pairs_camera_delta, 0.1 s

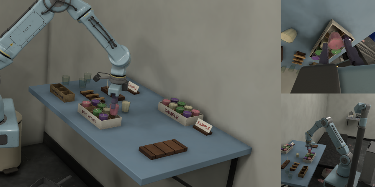R -102 35 1907, -11 93 35, -15 33 -93, 38. Base. Camera 806, 11 -93 -35

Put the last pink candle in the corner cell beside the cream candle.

position x=-3 y=+22 z=+8 rotation rx=+0.0 ry=+0.1 rz=+0.0 grip=-10 | base forward=+0 left=+0 turn_left=+0.0
